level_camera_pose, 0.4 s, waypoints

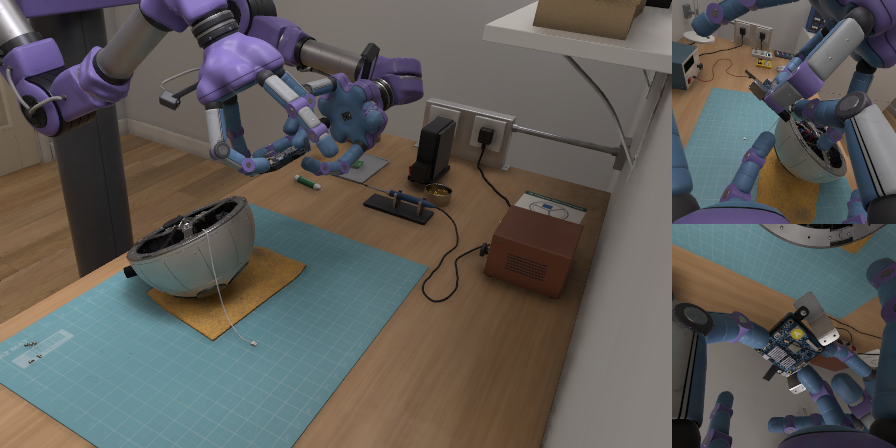R -53 323 735, 50 84 -19, 67 -25 70, 49, tips 0 -34 164, 115 0 177, 1 35 165, -115 0 177. L -27 325 797, -61 19 -77, -50 -85 18, 38, tips 0 29 179, 146 0 158, 0 -28 179, -146 0 158. Camera 1336, 4 50 86, 100 -8 0
R487581434550584481567475570049t500500500i500500500m500500500r500500500 L493581449439519423450415518038t500500500i500500500m500500500r500500500

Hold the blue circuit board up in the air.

R487581434550584480567476570034t500512493m499480488 L489582444439519423450415518007t500490495i499500501m500513494r501500501
